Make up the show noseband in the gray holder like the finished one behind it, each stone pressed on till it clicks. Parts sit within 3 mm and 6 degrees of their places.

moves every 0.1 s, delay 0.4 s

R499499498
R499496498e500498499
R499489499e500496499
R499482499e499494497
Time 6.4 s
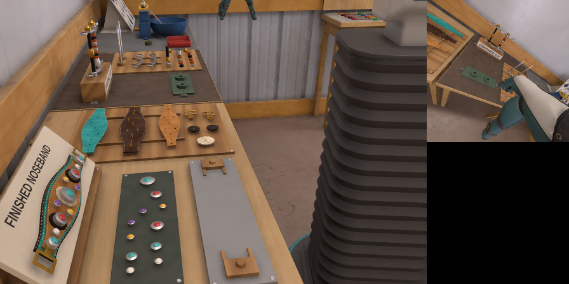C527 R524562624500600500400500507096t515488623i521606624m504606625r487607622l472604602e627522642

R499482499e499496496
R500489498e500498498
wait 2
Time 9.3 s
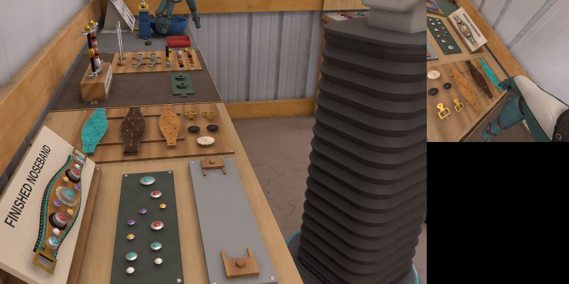C527 R477556545500600500418500443096t515488623i521606624m504606625r487607622l472604602e549521624

B499492575
B500492571
B500492567
R500499498 B500493563
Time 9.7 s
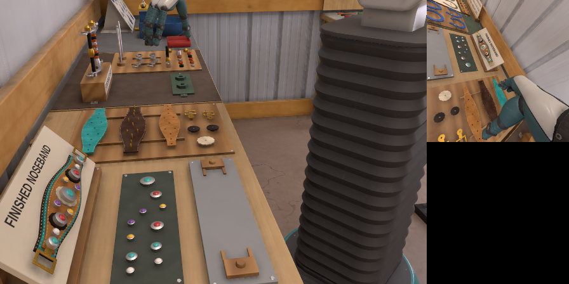C527 R474556511500600500435500424096t515488623i521606624m504606625r487607622l472604602e524521605

B500494557
B500495550
B499496543
B499496536
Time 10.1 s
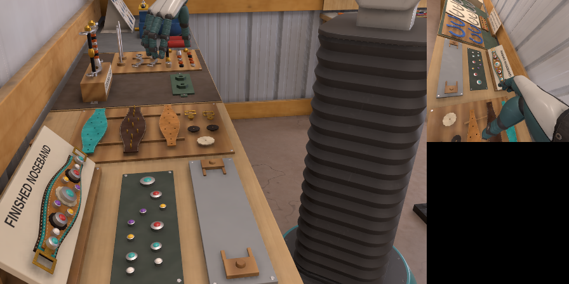C527 R479556479500600500454500411096t515488623i521606624m504606625r487607622l472604602e505520580

B500497529
B500498521
B500498514
hold
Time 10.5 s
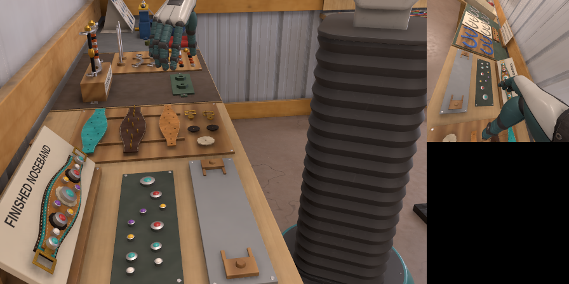C527 R485556463500600500465500406096t515488623i521606624m504606625r487607622l472604602e499520568

hold
hold
hold
hold
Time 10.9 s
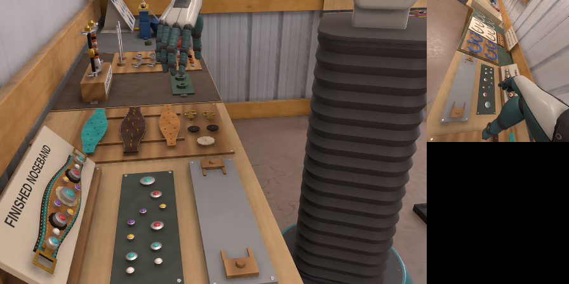C527 R489556456500600500471500404096t515488623i521606624m504606625r487607622l472604602e495520560

hold
hold
R499501499500501500500
R494507501500505499500
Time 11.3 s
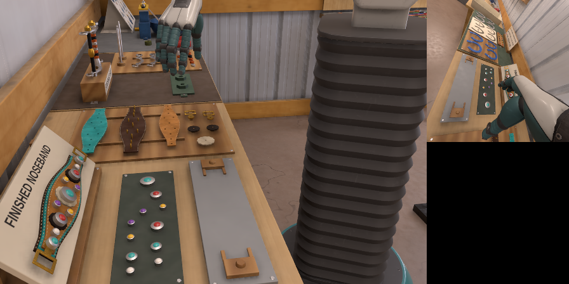C527 R489556456500600500471500404096t515488623i521606624m504606625r487607622l472604602e495520560

R486516505501511497500
R477527509501518496500
R469537515501524495500
R463545522502528495500
R458551531502530496500
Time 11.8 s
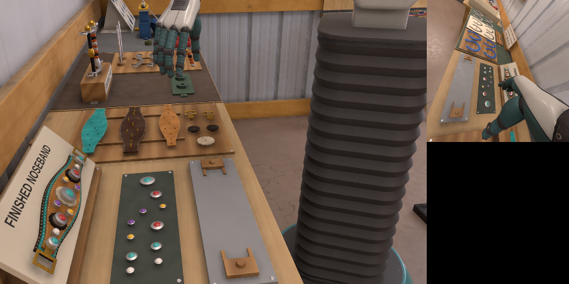C527 R486559457502600500464501407096t515488623i521606624m504606625r487607622l472604602e495520561

R456555540502532498500
R456555549502532500500
R458553555502531502500
R461548560502529504500
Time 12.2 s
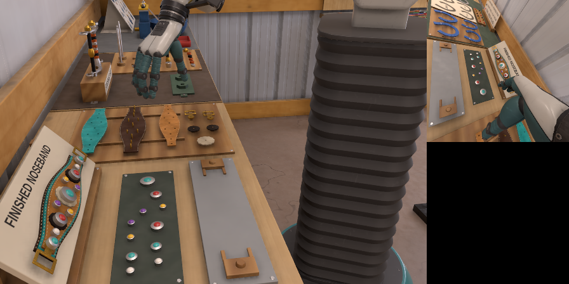C527 R472577466509600500433506426096t515488623i521606624m504606625r487607622l472604602e498524564

R467542560501525505500
R472533556501521505500
R479525549501517505500
R485517539502512504500
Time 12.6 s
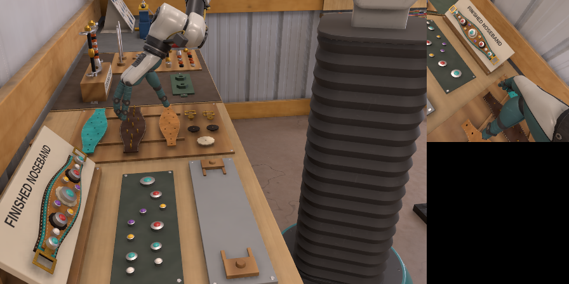C527 R454598487508600499409507460096t515488623i521606624m504606625r487607622l472604602e500525571

R491510526502508503500
R496504512
hold
R501498500
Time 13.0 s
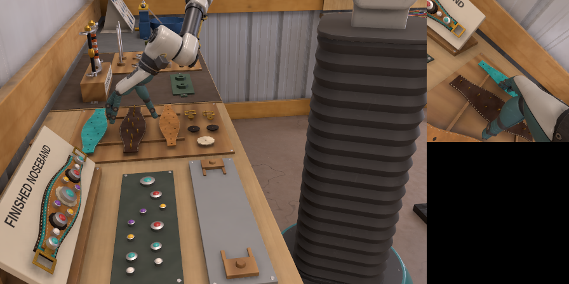C527 R445609505502600499402502481096t515488623i521606624m504606625r487607622l472604602e501524575

hold
hold
hold
hold
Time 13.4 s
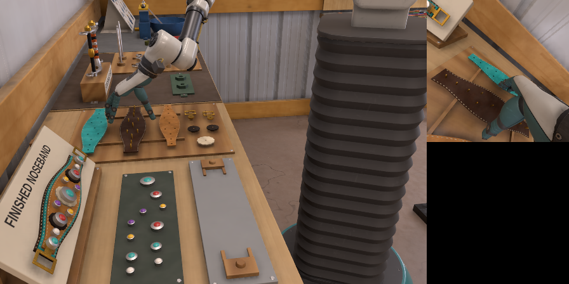C527 R443612510500600500401500486096t515488623i521606624m504606625r487607622l472604602e503525577

R502496499
R502495499
hold
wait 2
R501500501t500505501i500495501m500495500r500495500l500497502
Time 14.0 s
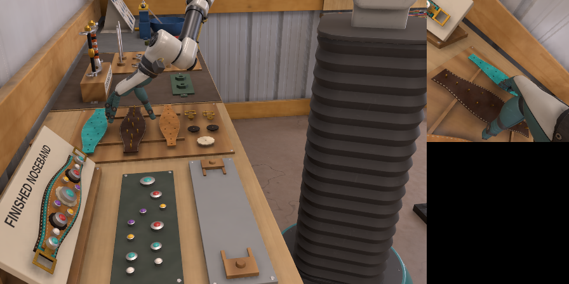C527 R443611509500600500401500486096t515488623i521606624m504606625r487607622l472604602e502523576

R501503502
R501504502i500493501m500495500r500495500l500497502
R500504502499500500500t500504500m500495500r500495500l500496502
R500504501t500507501m500498500
R501506501t500522502i500491501m500495500
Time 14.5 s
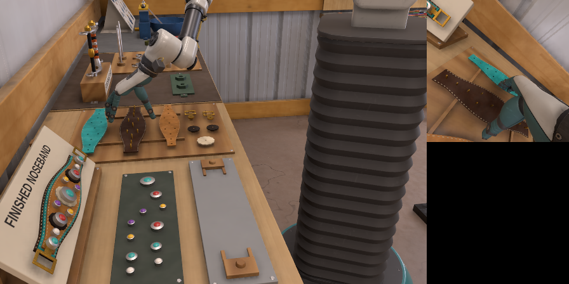C527 R443611509500600500401500486096t515489623i521604625m504605625r487606622l472604603e502523576

R501507500t500501500i500500499m500498500
R501508500t500495499i500502499m500499500
R501508500i500505499
R501508500
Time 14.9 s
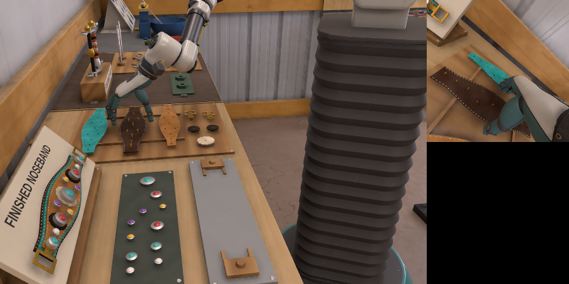C527 R443614510500600499401500486085t515497625i521597626m504599625r488598622l472598605e505530577

R501505500
hold
hold
R501499500
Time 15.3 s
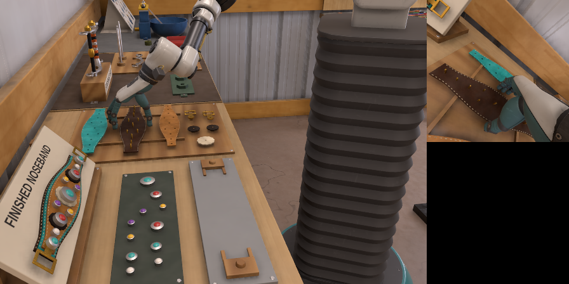C527 R443618511500600499401500486085t515497624i521597625m504597625r488598622l472598606e509537577

R501498500t500507500i500493500m500494500r500494500l500498501
Rt500503500i500498500m500499500r500493500l501494503
Rt500508501i500496501m500497500r500494500
Rt500513501i500493501m500495501r500494500l501493503
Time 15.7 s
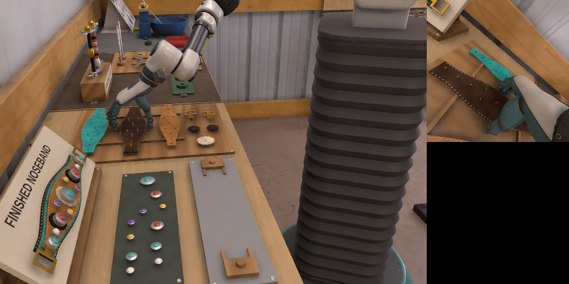C527 R443619511500600499401500486086t515496624i521598625m504597625r488598622l472598606e509538577

Rt500516500i500490500m500494500r500496500
R501498499i500492500
Ri500492500m500496500
Rt500513500i500491501m500496500l500498500
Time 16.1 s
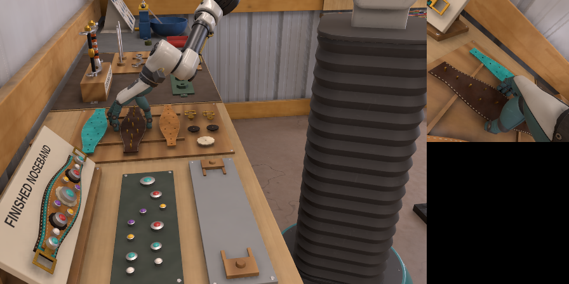C527 R443618511500600499401500486077t515502625i521594626m504595625r488591622l473592608e509537577

hold
hold
R501486500
R501474500
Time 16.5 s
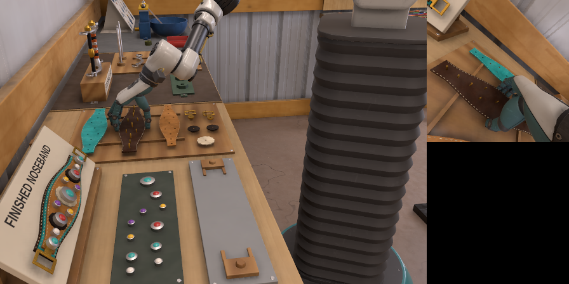C527 R443618510500600499401500486070t515505625i521591625m504591625r488589622l473588609e509537577

R503469496500502501500
R506474491500504500500
R511483485500505500500
R514491481
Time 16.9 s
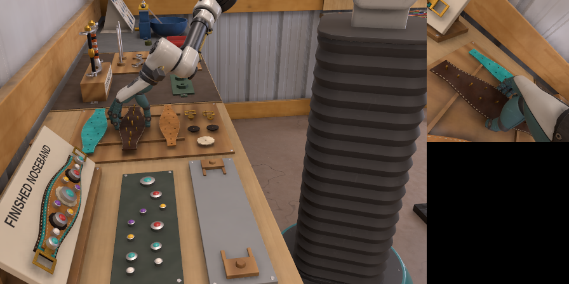C527 R443614511500600499401500486070t515505625i521591626m504591625r488589622l473587609e505528577

R517498479500502499500
R518499476501501500500
R522500469
R526500462
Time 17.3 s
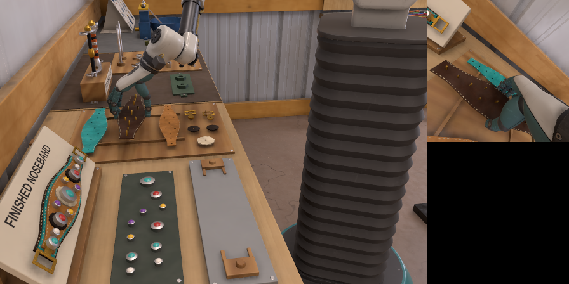C527 R445608507499600499400499491070t515505625i521591626m504591625r488589622l473587609e498515573

R528501458500499500500
R528501457
R528501458500498500500
R528501459
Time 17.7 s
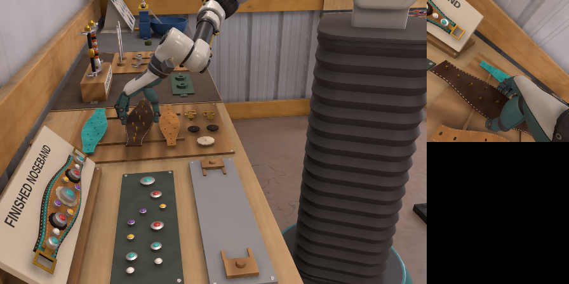C527 R452608496500600500400500492070t515505625i521591626m504591625r488589622l473587609e509540573

R528501460
R528501459500499500500
R528500459
R528500459500499500500
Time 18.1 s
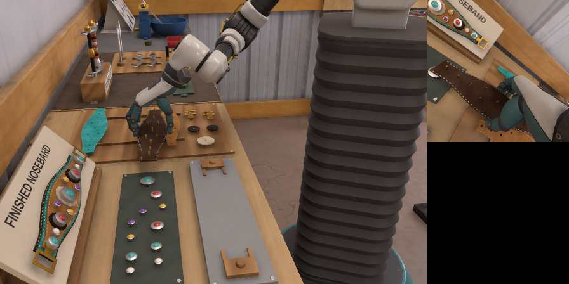C527 R463609480500600500400500490070t515505625i521591626m504591625r488589622l473587609e523561558

R528500459499499500500
R528501459t501514500i499492500r500498500
R528501460500499500500
R528501460500499501500
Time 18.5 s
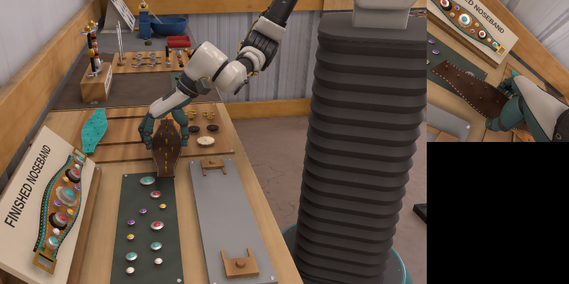C527 R474609464500600500401500489070t515505625i521591626m504591625r488589622l473587609e536571539

R528500460
R528500460499499500500
R528500460
R528500460500498500500
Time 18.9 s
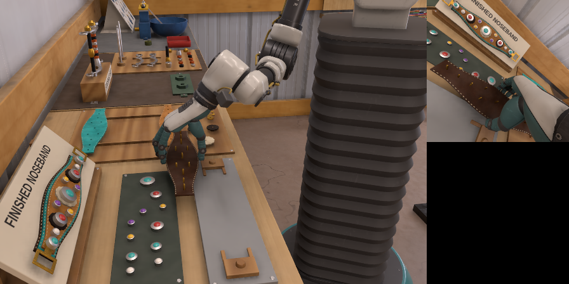C527 R485610448500600500401500488070t515505625i521591626m504590625r487589622l473587609e547573523

R528500460
R527500462
R523500468
R518499476499499500500
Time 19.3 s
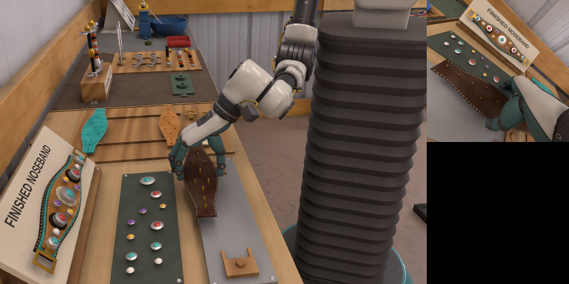C527 R496611431500600500401500487070t516505625i521591626m504590625r487589622l473587609e557571508

R510498488
hold
R501498501
hold
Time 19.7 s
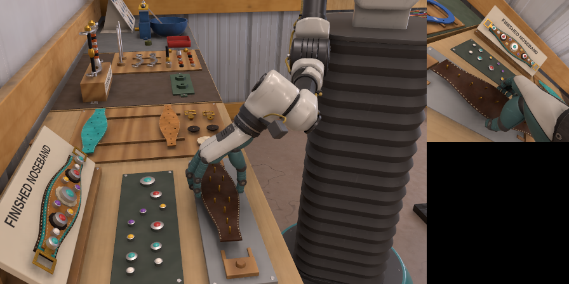C527 R505612417500600500401500486070t516505625i521591626m504590625r487589622l473587609e563564495

hold
Rt499514500
hold
R501499502
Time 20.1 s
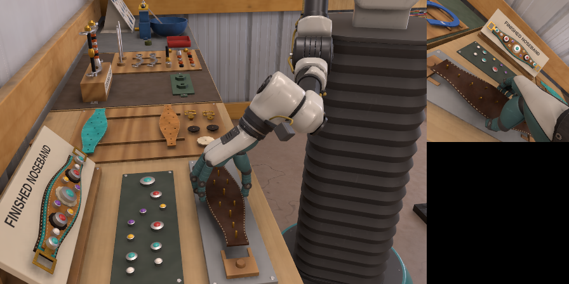C527 R507612415500600499401500485070t516505625i521591626m504590625r487589622l473587609e564563493

hold
hold
hold
hold
hold
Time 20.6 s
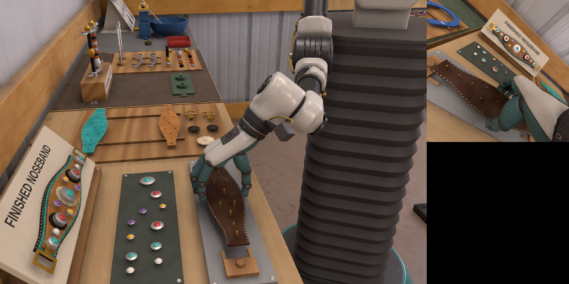C527 R507612415500600499401500485070t515505625i521591626m504591625r487589622l473587609e564563493

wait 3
R501505499501500500500
R502511499502500500500
R502510499
R501504500
R501501500
R501502501
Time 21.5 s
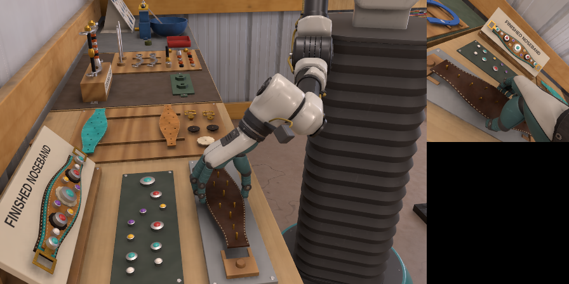C527 R507615415500600501401500485070t515505625i521591626m504591625r487589622l473587609e564562492

hold
hold
hold
hold
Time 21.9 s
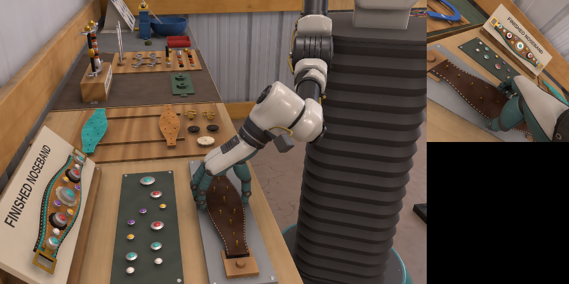C527 R507617415500600501401500485070t515505625i521591626m504591625r487589622l473587609e563562492

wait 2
R501498501
Rt500511500i500494500m500498500
Rt500504500i500498500m500499500r500499500
Rt500499500i500501500m500501500r500501500l500501500
Rt500497500i500503500m500503500r500504500l500503500
R501498500t500496500i500505500m500505500r500505500l500504499
Rl500503499
Ri500502500
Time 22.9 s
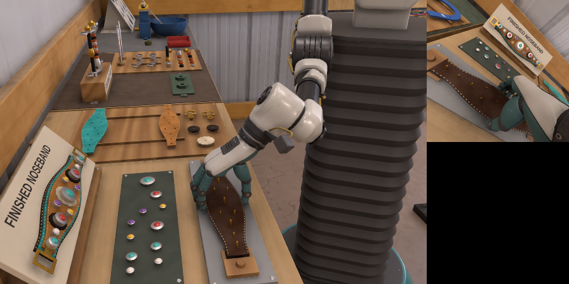C527 R507617415500600501401500485071t515505625i521591625m504591625r487589622l473587609e563562492

Rl500501500
Rm500501500
hold
hold
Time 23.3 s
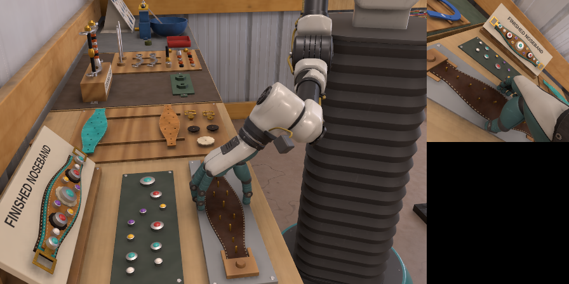C527 R507617415500600501401500485079t515501625i521596625m504595625r487594622l473591608e563562492

hold
R501489501
R499480503
R490480512t500499500r500503500l500505498
R479487525m500499500r500501500l500503499
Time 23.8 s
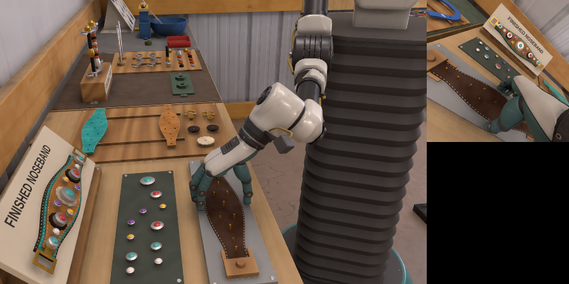C527 R507617415500600501401500485081t515500625i521596625m504596625r487594622l473592608e563562492

R468494536t500504500i500497500m500498500
R462496541t500499500i500499500m500499500r500499500
R460498543t500505500i500497500m500498500r500499500
R460498543t500499500i500499500m500499500
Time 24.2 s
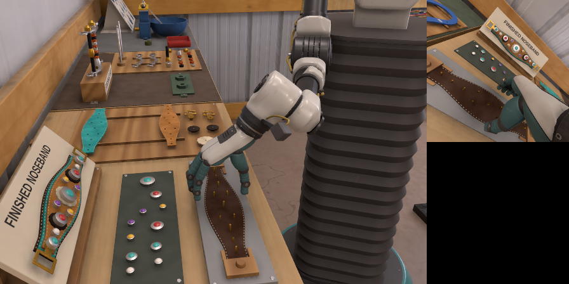C527 R504611417500600501401500485081t515499625i521596625m504596625r487595622l473594607e563563493

R460498543
R461498543
R461498543500501500500
R460498543
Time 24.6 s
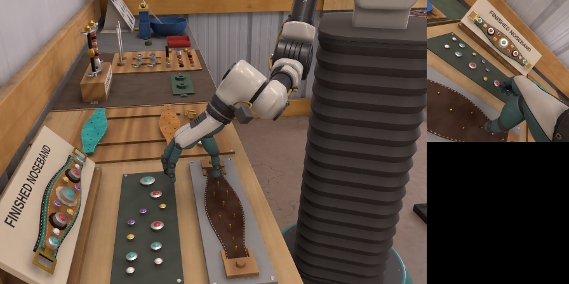C527 R489611433500600501401500485077t515501625i521594625m504594625r487595622l473595607e554569505

R460498543
R460498543
R460498543
R460498543
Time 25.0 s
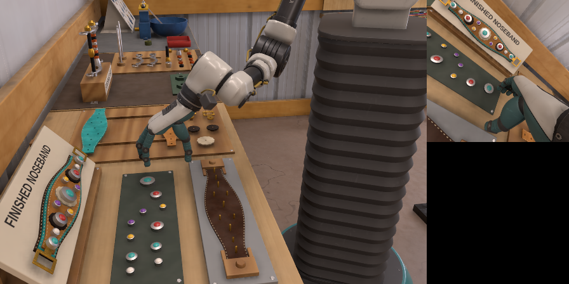C527 R473611450500600501401500485078t515500625i521593625m504594625r487595622l473595607e541570520

R460498543
R460498543
R460498542
R460498543500501501500
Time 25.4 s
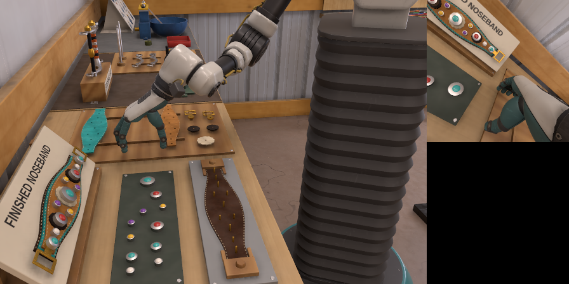C527 R456611467500600501401501485078t515500625i521593625m504594625r487595622l473595607e528566536

R461498542
R460498543
R461498542499500500500
R463498540
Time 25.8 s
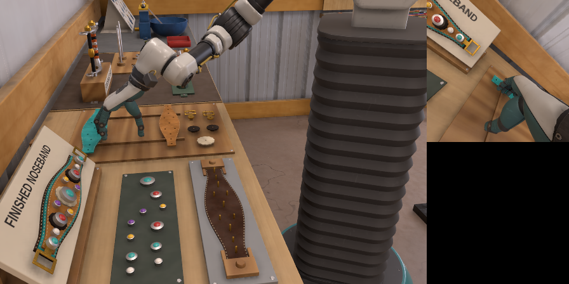C527 R440611484500600501401501485078t515500625i521593625m504594625r487595622l473595607e516557550

R469498534
R477498525
R488498514
hold
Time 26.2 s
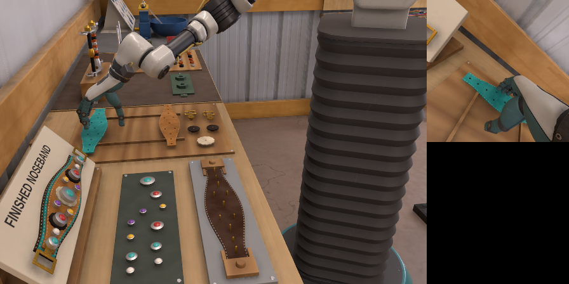C527 R424611501500600500401500486078t515500625i521593625m504594625r487595622l473595607e509547558

hold
hold
hold
hold
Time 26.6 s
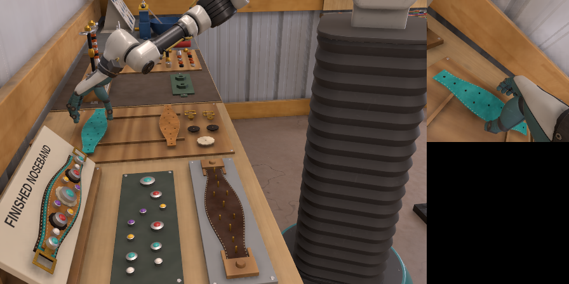C527 R415611509500600500401500486078t515500625i521593625m504594625r487595622l473595607e506543558

R503498499
hold
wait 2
R502506499
R503514499
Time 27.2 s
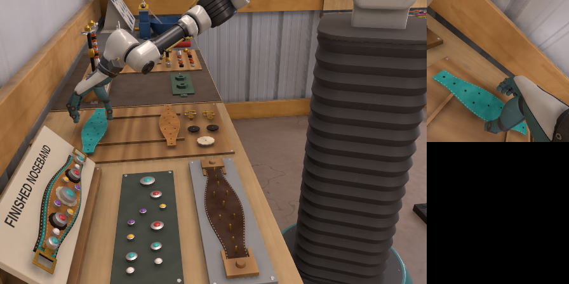C527 R415611509500600500401500486078t515500625i521593625m504594625r487595622l473595607e506543558

R503518499
R502514500
R502508500
hold
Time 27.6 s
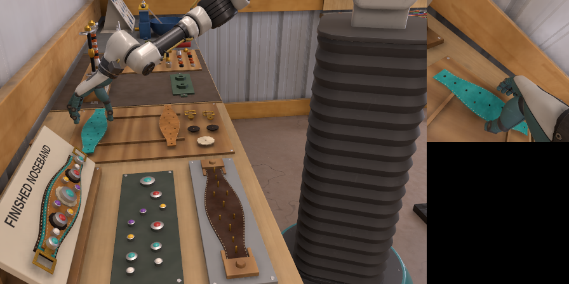C527 R416613509500600500401500486078t515500625i521593625m504594625r487595622l473595607e506544558

hold
Rt500504500i500494500m500494500r500494500l500495502
Rt500510500i500490500m500489500r500489500l500491502
Rt500510500i500495500m500495500r500495500l500495502
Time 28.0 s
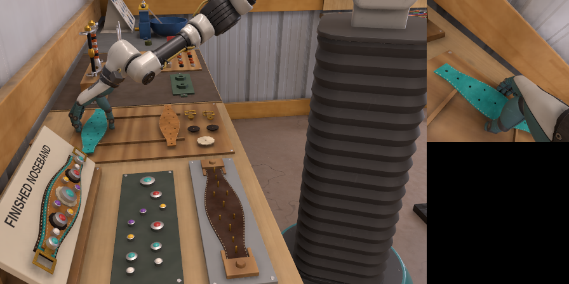C527 R416618509500600500401500486078t515500625i521593625m504594625r487595622l473595607e508548553

R502498500t500503499i500495500m500495500r500495500l500495500
Rt500501500i500498500m500499500r500495500l500496500
Rt500506500i500494500m500497500r500495500
Rt501514500i500493500m500497500
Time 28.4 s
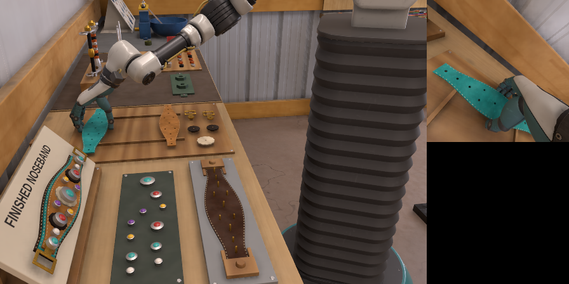C527 R416618509500600500401500486066t515505625i521587625m504586625r487587622l473588609e508548553

hold
Rt501516500i500491500m500495500l500498500
hold
Rt500515499
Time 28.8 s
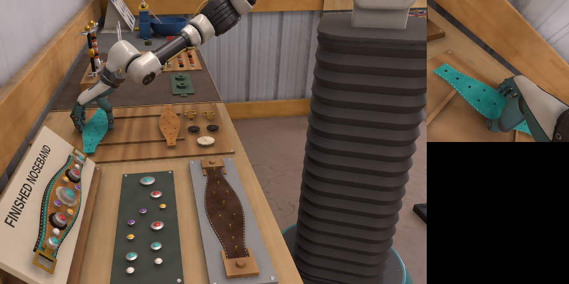C527 R416618509500600500401500486065t515505624i521586625m504585625r487583622l473583609e508548553

hold
hold
hold
hold
R501498501
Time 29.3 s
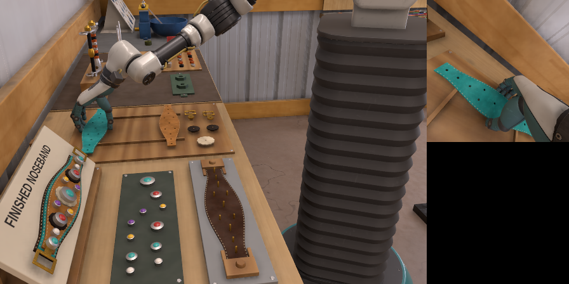C527 R416618509500600500401500486064t516507625i521586625m504585626r487583622l473581609e508548553

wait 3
R502487501500501500500
R502475500
R505469496t499515499m501495499
R512472490
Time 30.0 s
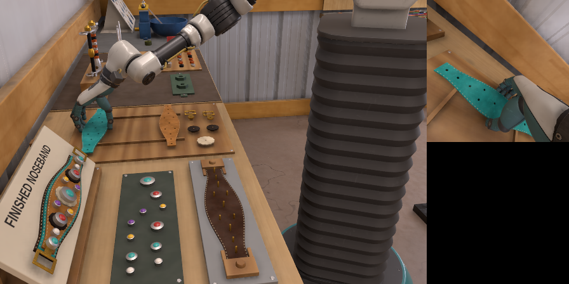C527 R416618509500600500401500486064t516506624i521586625m504585626r487583622l473581609e508548553

R522481479500499500500
R531490469
R536497463
R537498462
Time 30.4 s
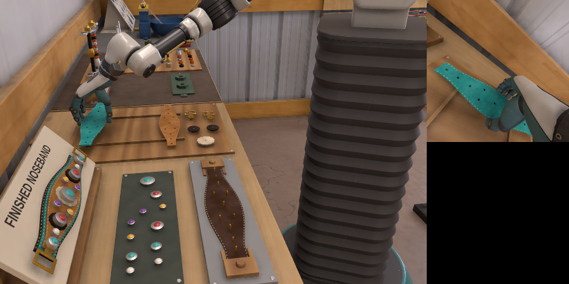C527 R417610508500600500401500487064t515506624i521585625m504585625r487583622l473581609e505542560

R537498462
R537498462
R537499461500499500500
R537499461
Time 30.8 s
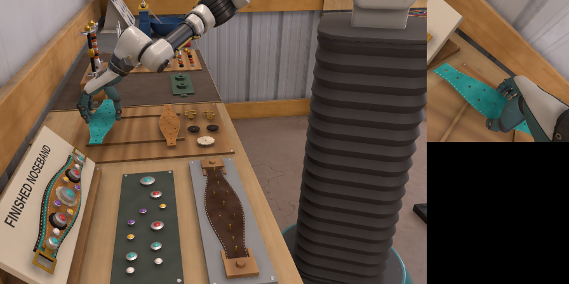C527 R428607496500600500401500486064t515506624i521585626m504585625r487583622l473581609e508546559

R537499462
R537498462
R537498462
R537499463500499500500
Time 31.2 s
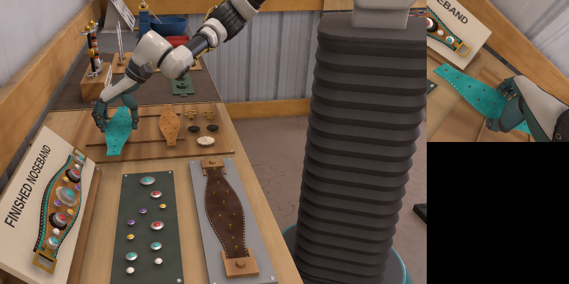C527 R441607483500600500401500486064t515506624i521585626m504585625r487583622l473581609e514554553

R537499463
R537499463
R537498462
R536498463
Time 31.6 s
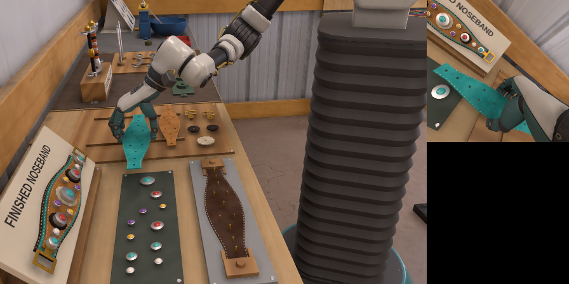C527 R455607468500600500401500485064t515506624i521585626m504585625r487583622l473581609e524564540

R536498463500499500500
R537499463
R537499463
R537499462
